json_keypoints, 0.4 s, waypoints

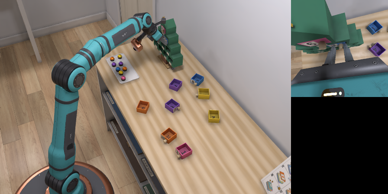R 926 145 193, 58 -16 -80, -27 -96 -1, 25. Base. Camera -169 -968 1322, 45 54 -71, 74 -67 -3
{"arm": {"points": [857.0, 163.4, 289.0, 932.6, 166.1, 193.2, 920.4, 123.0, 192.8]}, "base": [0.0, 0.0, 0.000]}

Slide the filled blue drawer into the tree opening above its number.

{"arm": {"points": [826.2, 172.9, 286.4, 899.7, 176.5, 188.6, 886.1, 130.6, 188.4]}, "base": [0.0, -0.5, -0.003]}
